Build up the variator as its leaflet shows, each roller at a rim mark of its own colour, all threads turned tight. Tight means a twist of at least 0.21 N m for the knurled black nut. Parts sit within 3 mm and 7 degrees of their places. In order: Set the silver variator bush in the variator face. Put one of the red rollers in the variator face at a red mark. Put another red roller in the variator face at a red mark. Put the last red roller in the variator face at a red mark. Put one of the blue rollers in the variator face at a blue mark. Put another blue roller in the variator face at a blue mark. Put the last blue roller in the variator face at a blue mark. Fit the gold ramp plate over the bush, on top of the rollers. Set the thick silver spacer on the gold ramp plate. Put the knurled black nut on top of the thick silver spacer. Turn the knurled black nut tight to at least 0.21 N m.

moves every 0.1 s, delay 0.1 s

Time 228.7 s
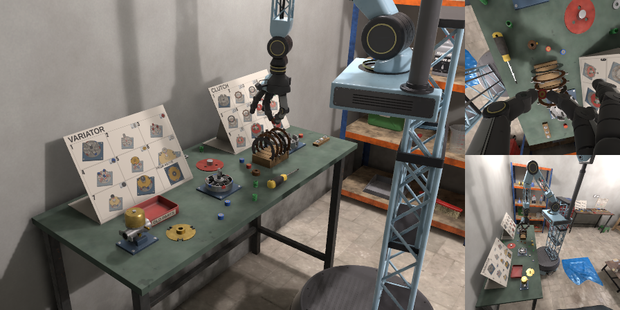C525 R537660679495600503437495578015t500479676i530601673m500518678r470600673e554476671

R463507480504459509500e478509480
R463509482503460510500e477512484
R463510482503460511500e477514489
R463511483503460511500e479516496
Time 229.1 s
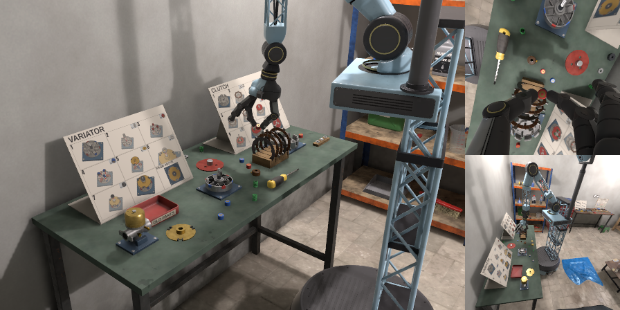C525 R524662672483599502409484537015t500479676i530601673m500518678r470600673e545479663

R463512484502460512500e481518502
R464512485501460513500
R464513485500460513500
R465513485499460513500
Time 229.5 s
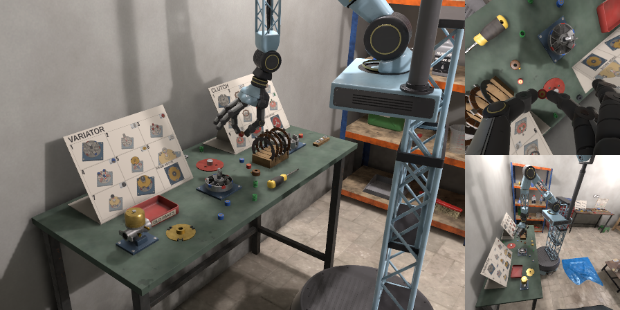C525 R507667664468594489409466475015t500479676i530601673m500518678r470600673e537486663

R466514485499460514500
R467514486498460515500
R468515485496460515500e485533525
R469515486495460515500
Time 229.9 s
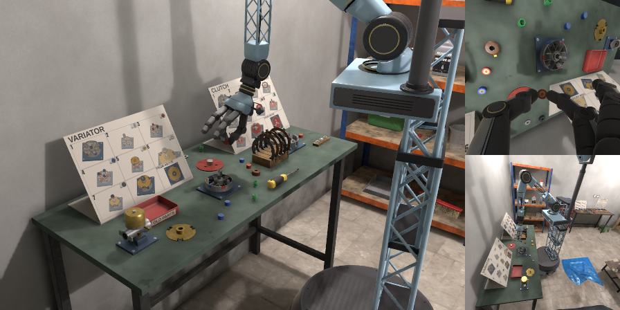C525 R493673657463587468444451433015t500479676i530601673m500518678r470601673e532497672

R471516486494460516500
R474516485492460517500
R476517483490460518500
R480517481488461519500
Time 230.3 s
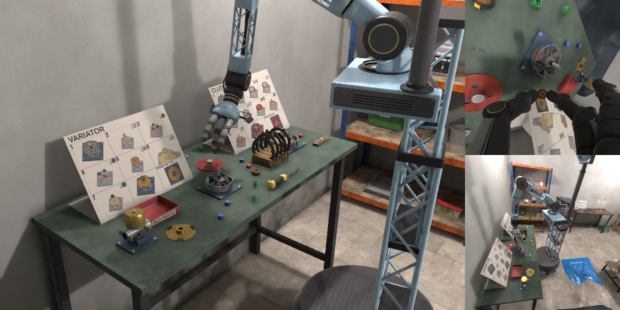C525 R482679650471575441501438421015t500479676i530601673m500518678r470601673e525512679

R483517480487462520500
R488517479485464520500
R490518479483467520500
R494520480482471518500
